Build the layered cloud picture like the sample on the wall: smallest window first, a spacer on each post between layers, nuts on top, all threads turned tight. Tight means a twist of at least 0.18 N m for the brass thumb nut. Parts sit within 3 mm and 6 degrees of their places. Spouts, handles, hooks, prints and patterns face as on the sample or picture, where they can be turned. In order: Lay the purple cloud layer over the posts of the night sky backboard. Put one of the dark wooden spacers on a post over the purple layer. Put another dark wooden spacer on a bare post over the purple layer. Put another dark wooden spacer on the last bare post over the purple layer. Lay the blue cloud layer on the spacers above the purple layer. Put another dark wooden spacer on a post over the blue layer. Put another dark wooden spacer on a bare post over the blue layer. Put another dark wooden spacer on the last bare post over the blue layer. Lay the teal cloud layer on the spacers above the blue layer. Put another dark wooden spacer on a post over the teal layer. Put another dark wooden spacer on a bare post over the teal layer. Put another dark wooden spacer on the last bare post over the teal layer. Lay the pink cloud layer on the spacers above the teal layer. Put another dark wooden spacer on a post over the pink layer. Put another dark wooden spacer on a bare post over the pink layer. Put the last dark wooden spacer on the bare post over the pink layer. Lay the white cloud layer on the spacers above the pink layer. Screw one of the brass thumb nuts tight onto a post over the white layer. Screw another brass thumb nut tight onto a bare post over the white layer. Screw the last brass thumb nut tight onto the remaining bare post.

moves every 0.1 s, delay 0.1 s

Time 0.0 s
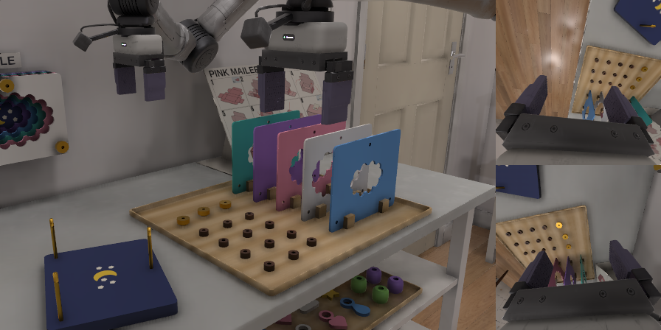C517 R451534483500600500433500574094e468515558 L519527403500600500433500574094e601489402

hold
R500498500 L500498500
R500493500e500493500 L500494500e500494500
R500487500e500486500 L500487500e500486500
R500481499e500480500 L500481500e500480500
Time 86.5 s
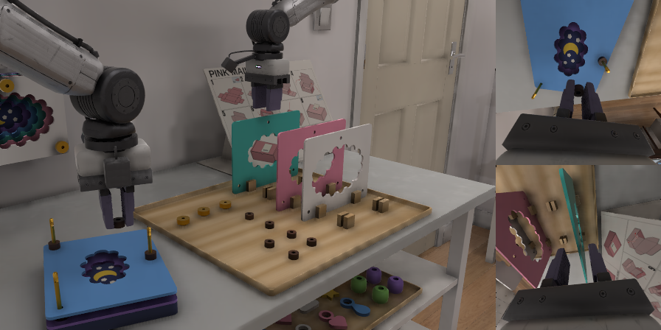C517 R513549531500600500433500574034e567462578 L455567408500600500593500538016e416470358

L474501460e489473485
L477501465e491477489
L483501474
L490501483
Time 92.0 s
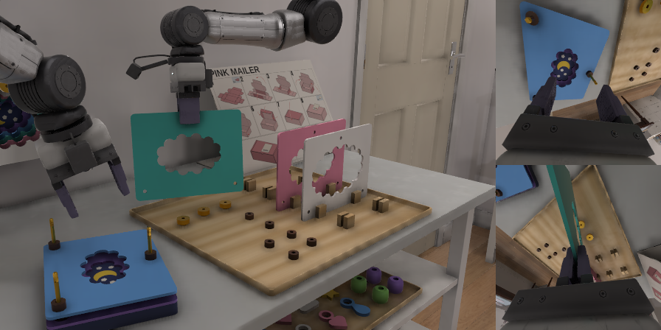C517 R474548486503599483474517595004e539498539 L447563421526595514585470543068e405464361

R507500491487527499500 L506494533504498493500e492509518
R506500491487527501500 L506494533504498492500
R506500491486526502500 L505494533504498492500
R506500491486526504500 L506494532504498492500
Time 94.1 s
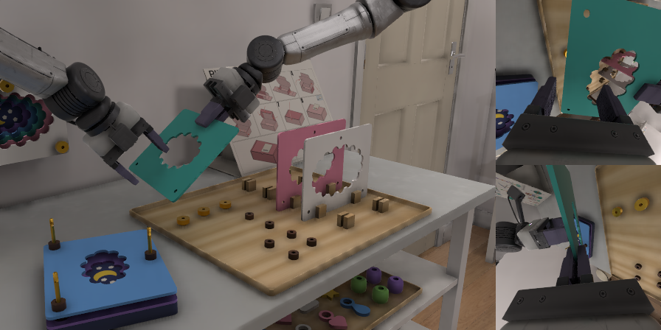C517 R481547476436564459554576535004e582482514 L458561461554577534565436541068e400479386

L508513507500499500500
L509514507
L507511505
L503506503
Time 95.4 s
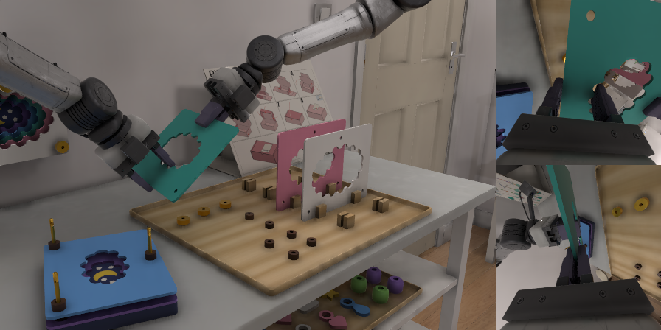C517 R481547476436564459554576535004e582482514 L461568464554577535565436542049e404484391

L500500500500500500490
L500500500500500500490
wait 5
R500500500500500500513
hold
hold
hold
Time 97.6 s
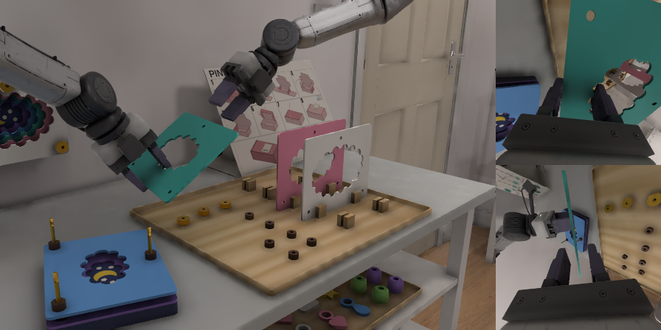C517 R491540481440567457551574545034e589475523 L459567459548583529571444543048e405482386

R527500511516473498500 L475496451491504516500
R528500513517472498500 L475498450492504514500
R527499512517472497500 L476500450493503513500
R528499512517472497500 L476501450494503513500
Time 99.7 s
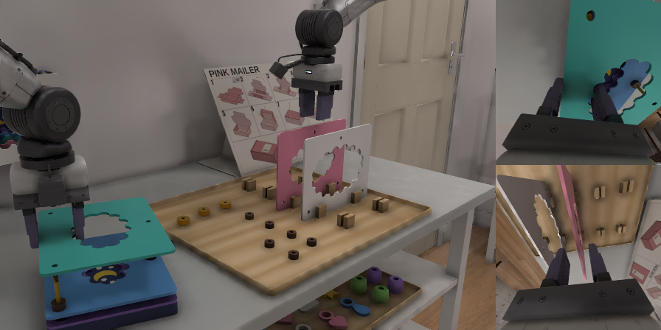C517 R538549506500600500432500574034e588462556 L434573409500600500592500539048e406467362

L500502499
L500504499
L500505500
L500505500
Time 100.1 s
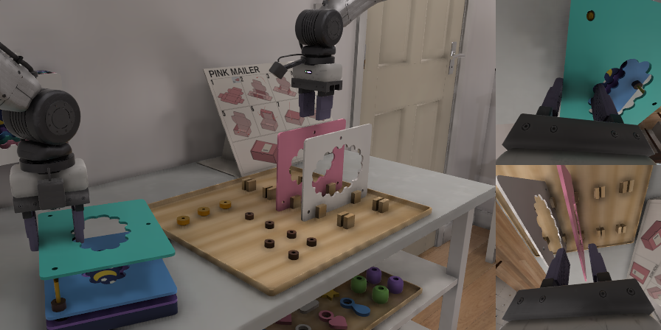C517 R538549506500600500432500574034e588462556 L434575409500600500592500539048e406467362

L500505500
hold
hold
L500500500
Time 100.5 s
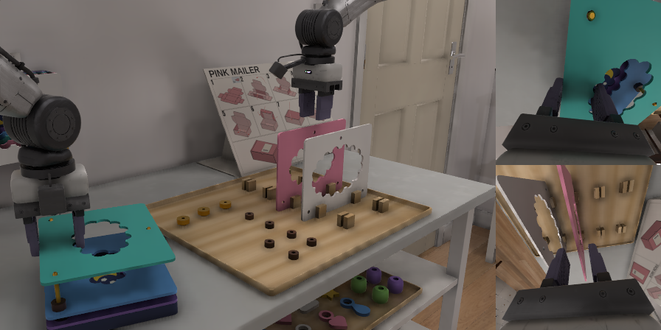C517 R538549506500600500432500574034e588462556 L434576409500600500592500539048e407468363

hold
L500501500
L500507500
L500514500
L500518500
L500519500499500500511
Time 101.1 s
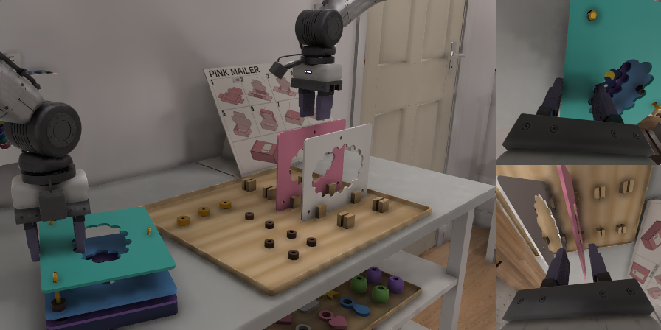C517 R538549506500600500432500574034e588462556 L434579409500600500592500539049e408470364

L500513500
L500507500500500500500
L500502500
hold
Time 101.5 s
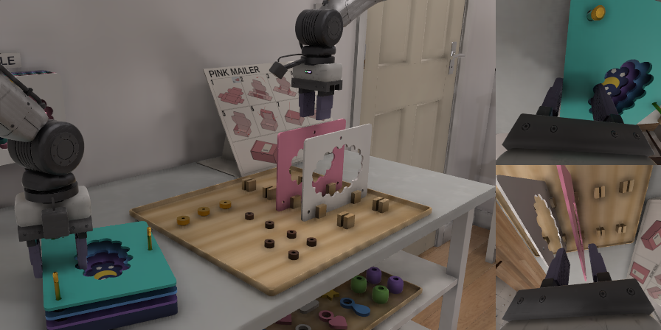C517 R538549506500600500432500574034e588462556 L434585409500600499592501539051e410473367

hold
hold
hold
hold
L500491500
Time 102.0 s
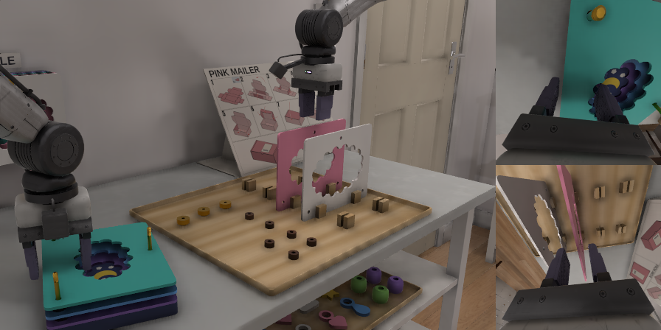C517 R538549506500600500432500574034e588462556 L434585409500600500592500539060e410473367

L500480500
L501466500
L506459503500500500473
L524468512e499494495
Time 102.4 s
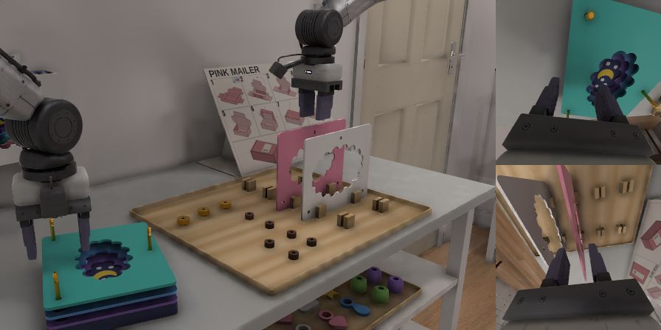C517 R538549506500600500432500574034e588462556 L435575409500600500592501539060e408469363

R500500500 L543485521
L554496528
L555499527
L554499526
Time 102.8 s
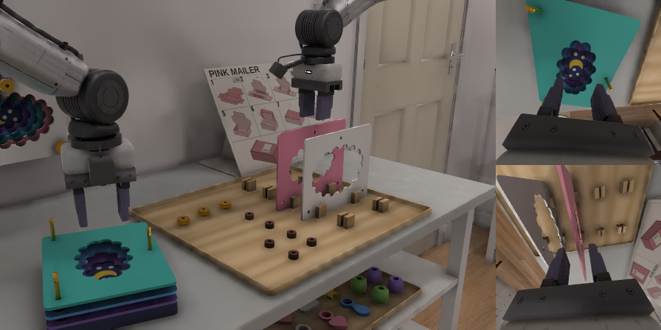C517 R538549506500600500432500574034e588462556 L452569418500600500592500539043e412472364

L554500526e530530520
L554502526e532530523
L553505527e535529525
L552511525
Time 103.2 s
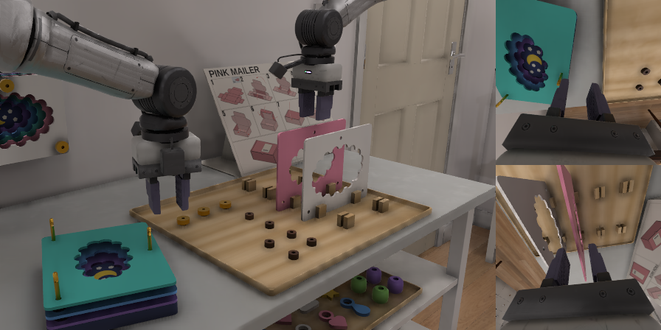C517 R538549506500600500432500574034e588462556 L474569429500600500592501539033e425485372

L551517525
L549522524
L548524523e541518533
L545524522e538515533
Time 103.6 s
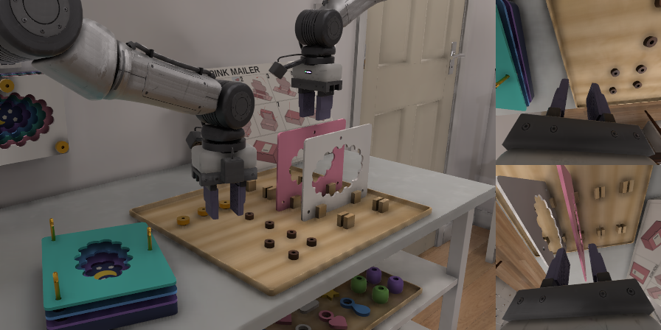C517 R538549506500600500432500574034e588462556 L495577439499600500592501539033e442496384

L541522521
L531517516
L521511510
L509505504
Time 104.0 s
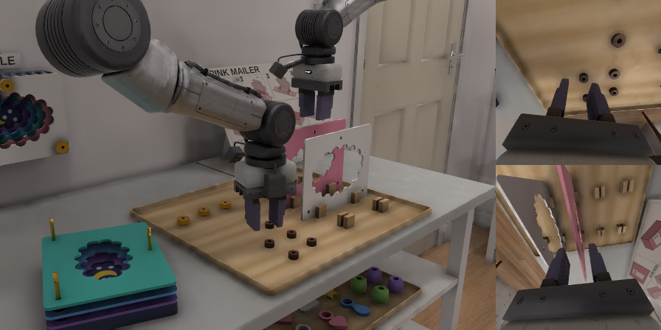C517 R538549506500600500432500574034e588462556 L510585447500600500592501539033e457501396

hold
hold
hold
hold
L500506500
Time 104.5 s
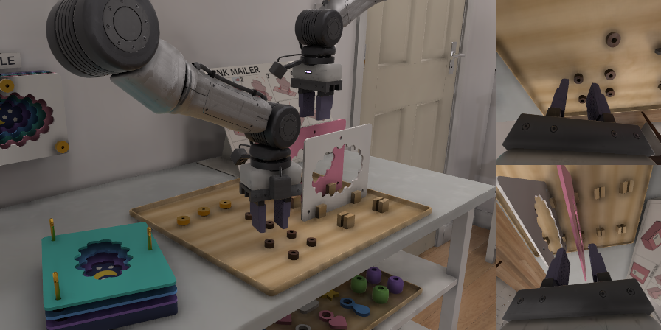C517 R538549506500600500432500574034e588462556 L512586448500600500592500539033e460501398

L499512500
L500516500
L500517500500500500468
L500514500
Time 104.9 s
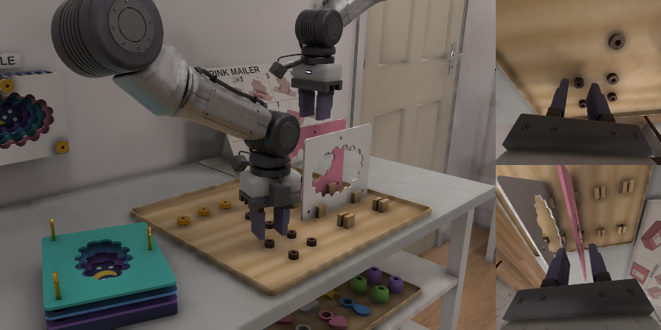C517 R538549506500600500432500574034e588462556 L512590448500600500592500539033e461501400

L500508500
hold
hold
L500500500
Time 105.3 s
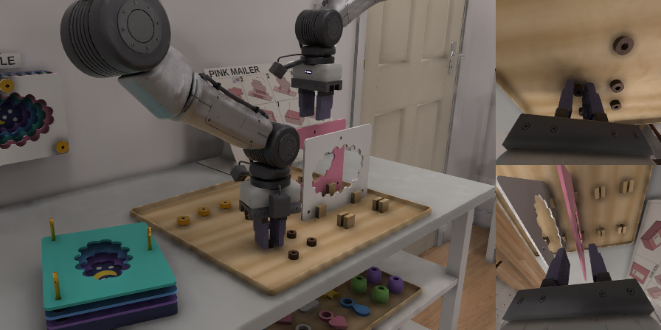C517 R538549506500600500432500574034e588462556 L512594448500600500592500539017e463502402

hold
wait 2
L500493500
L499485499e491499493
L493474496
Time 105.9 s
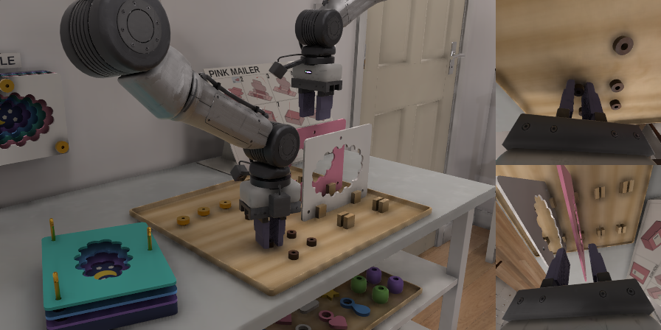C517 R538549506500600500432500574034e588462556 L512593448500600500592500539016e462501401

L486466493
L479461488
L473461485
L466465482e464488471
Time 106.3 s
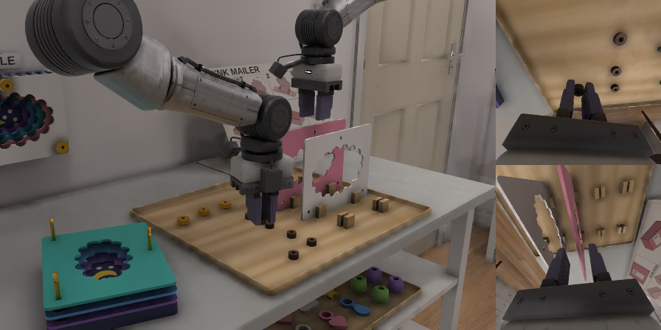C517 R538549506500600500432500574034e588462556 L507580445500600500592500539016e454500393

L461472479500501500500
L457482476
L455491475500500500500
L454497474
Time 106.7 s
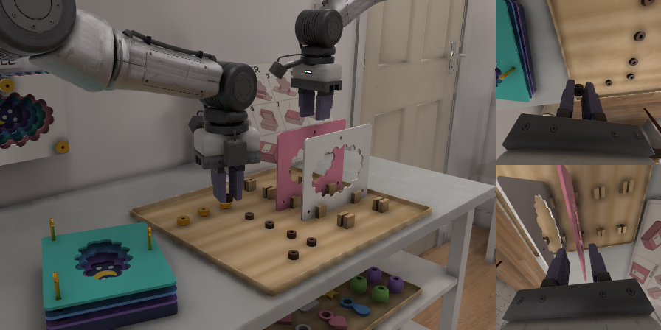C517 R538549506500600500432500574034e588462556 L492568437500600500593500538016e439494380

L454501475e464478479
L457502477e467478483
L462503480e473479485
L472502484e482484489
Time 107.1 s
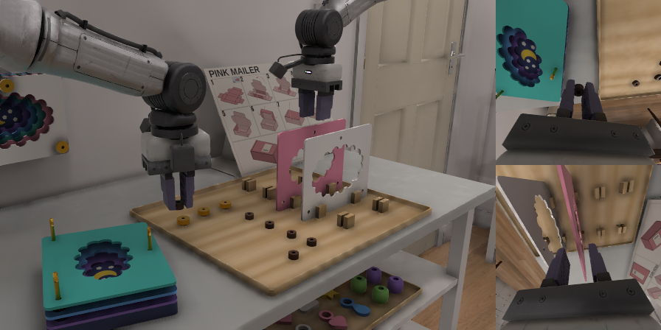C517 R538549506500600500432500574034e588462556 L473567426500600500592500538016e425485371

L482502490
L492500495
L498500499
hold
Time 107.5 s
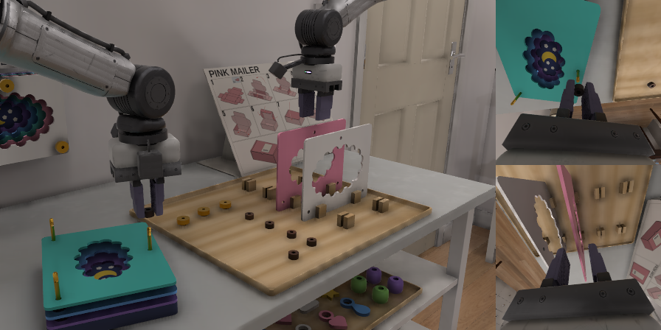C517 R538549506500600500432500574034e588462556 L464568421500600500592500538016e420480367

hold
hold
L500502499
L500504499
L500506500
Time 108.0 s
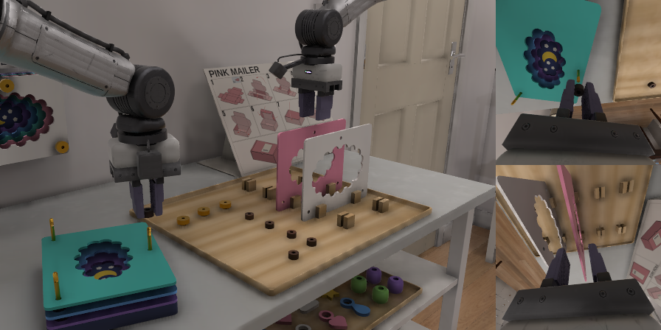C517 R538549506500600500432500574034e588462556 L464568421500600500592500538016e420480367

L500506500
L500506500
L500505500
L500505501
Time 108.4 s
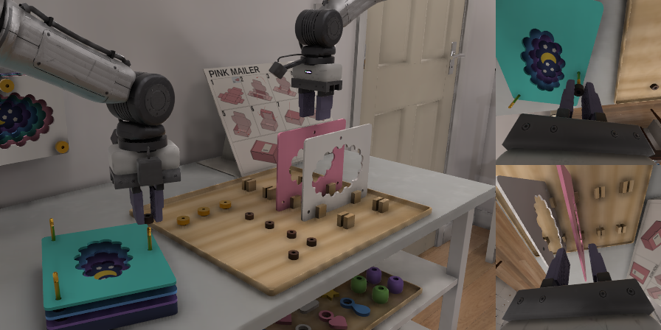C517 R538549506500600500432500574034e588462556 L464571421500600500592500538016e420481368

L500505500
L500505500
L500505500
hold
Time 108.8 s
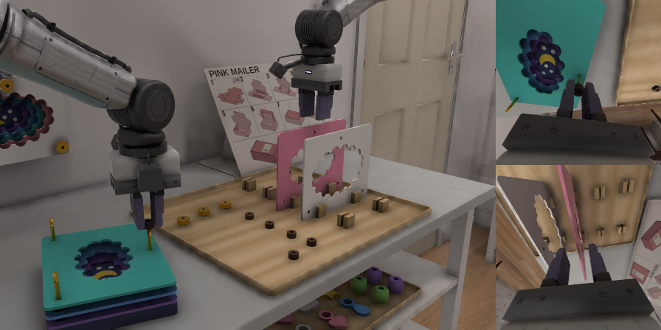C517 R538549506500600500432500574034e588462556 L464573421500600500592500538016e421482369

hold
hold
L500507499
L500513500
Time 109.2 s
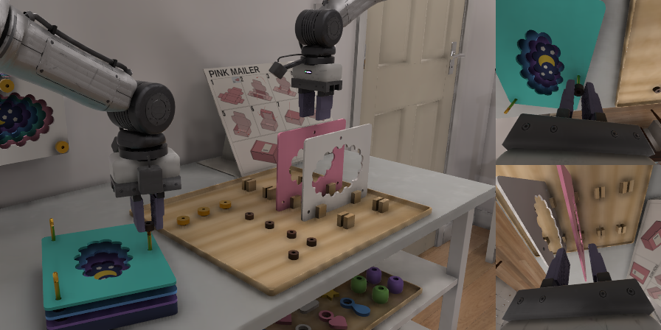C517 R538549506500600500432500574034e588462556 L464574421500600500592500538016e421482369

L500518500
L500518500500500500510
L501514500500500500509
L500507500
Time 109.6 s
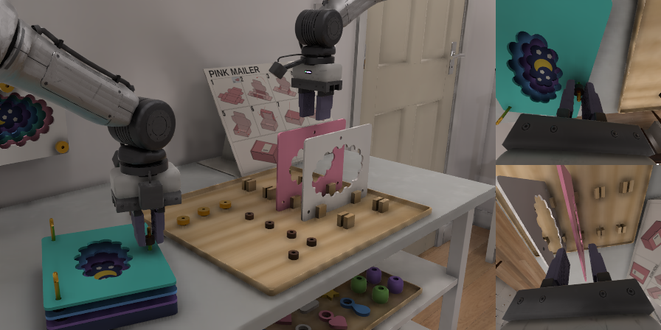C517 R538549506500600500432500574034e588462556 L464580421500600500592500538016e423484371

L500502500
hold
hold
hold
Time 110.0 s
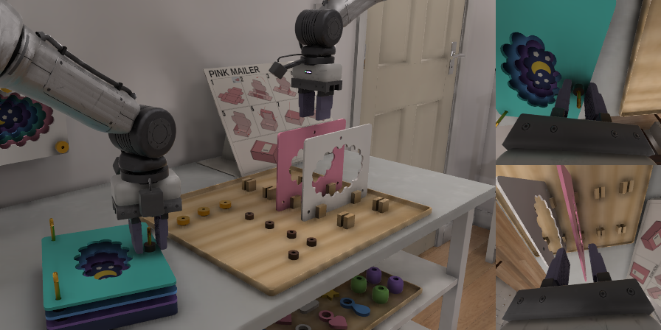C517 R538549506500600500432500574034e588462556 L464582421500600500592500538025e424485372

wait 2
L500492500
L501483500500500500507e493494495
L504471501e492491492
L510465503e496493491
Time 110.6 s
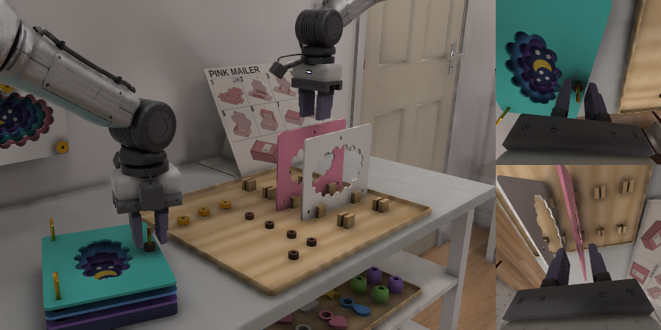C517 R538549506500600500432500574034e588462556 L465579421500600500592500538025e423483371

L528475507e511504498
L545491512e527516508
L555503515e537523516
L554510515
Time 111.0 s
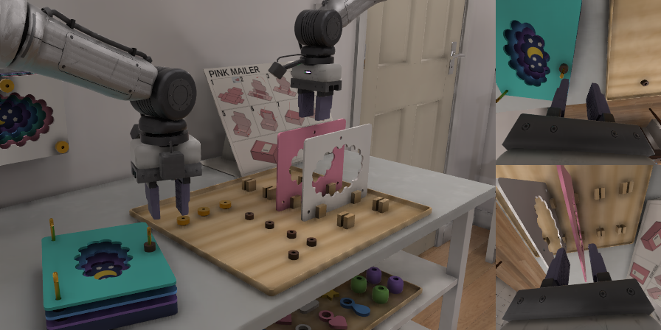C517 R538549506500600500432500574034e588462556 L475569424500600500592500538032e427485370

L551516514
L551519514
L551521514
L549522513e541514527
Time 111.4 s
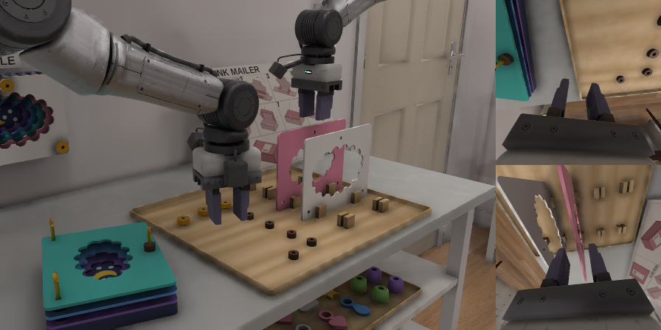C517 R538549506500600500432500574034e588462556 L497575430500600500592500538032e444494379

L546521512e539511527
L541518511e536508525
L532513508
L520508506
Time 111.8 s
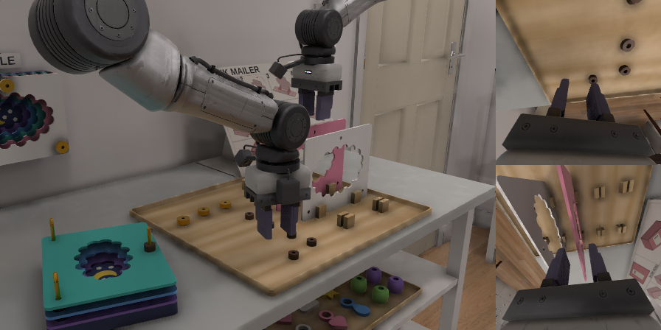C517 R538549506500600500432500574034e588462556 L516584436500600500592500538032e461499390

L509504503
hold
hold
hold
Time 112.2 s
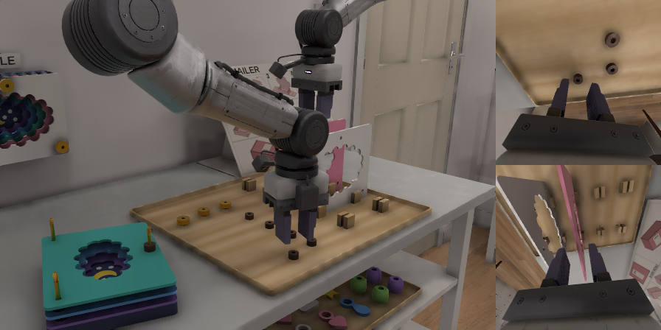C517 R538549506500600500432500574034e588462556 L522586437500600500592500538032e466499393

L499505500
L499511500
L500516500
L500517500500500500468
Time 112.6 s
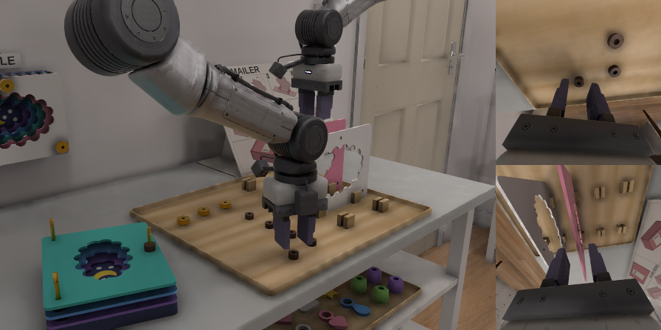C517 R538549506500600500432500574034e588462556 L521590437500600500592500538032e467499395

L500513500
L500508500
hold
L500501500
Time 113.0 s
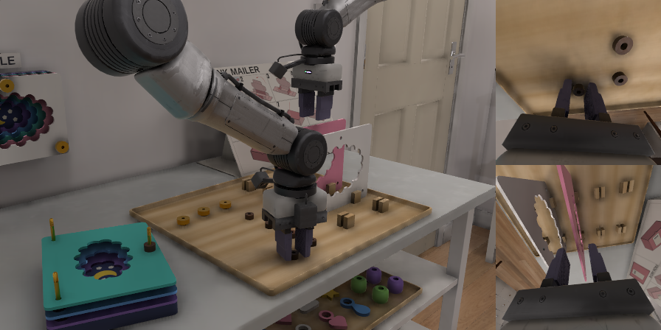C517 R538549506500600500432500574034e588462556 L521594437500600500592500538020e469500397

hold
hold
hold
hold
L500492500
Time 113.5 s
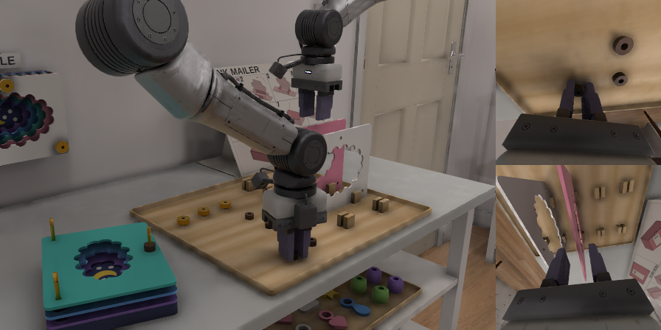C517 R538549506500600500432500574034e588462556 L521594437500600500592500538016e469500397

L498483500
L490471499e481498483
L479464498e471496478
L468459498e465494475
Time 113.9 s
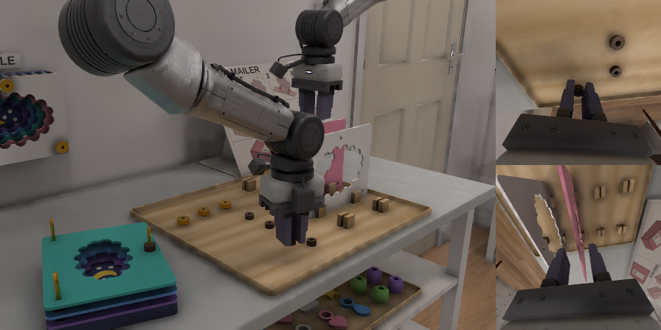C517 R538549506500600500432500574034e588462556 L519585437500600500592500538016e465499393

L462460497
L456466497
L451474497
L445484497
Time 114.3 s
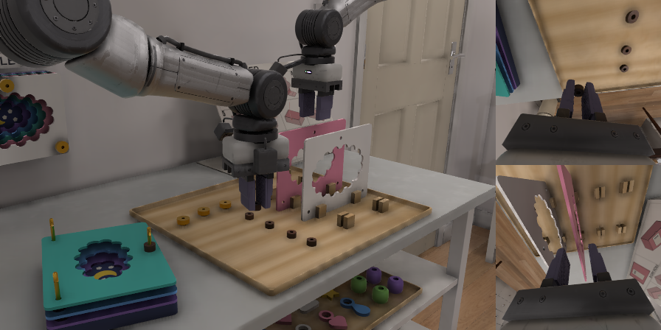C517 R538549506500600500432500574034e588462556 L500568435500600500592500538016e446495380

L443492496e456486487
L442498496e456485490
L442501496e459484491
L443502496e462482491
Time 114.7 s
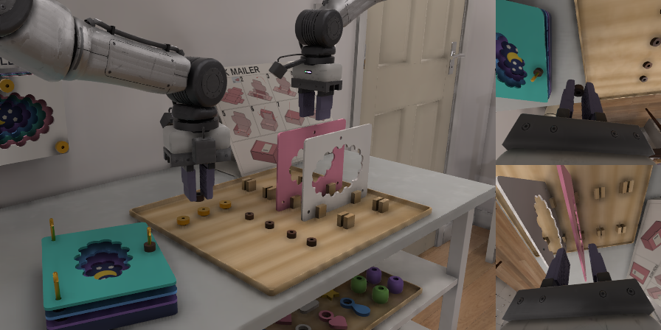C517 R538549506500600500432500574034e588462556 L479566434500600500592500538016e433490376

L442502496
L443502496
L443502496
L443501496
